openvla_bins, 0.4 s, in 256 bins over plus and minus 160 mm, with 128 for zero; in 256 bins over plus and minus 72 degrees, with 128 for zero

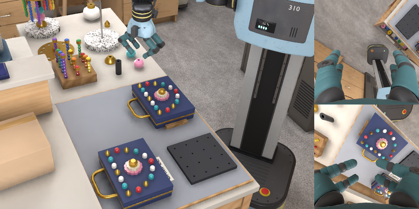R -51 -158 1295, -4 77 64, 88 33 -34, 34, tips 19 -25 109, 19 25 110, -19 25 109, -19 -25 109. L 473 -55 994, -3 77 64, -90 -29 31, 112, tips 19 66 131, 19 -66 131, -19 -66 131, -19 66 131. Base. Camera 920, 3 -77 -64

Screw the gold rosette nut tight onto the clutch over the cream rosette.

done
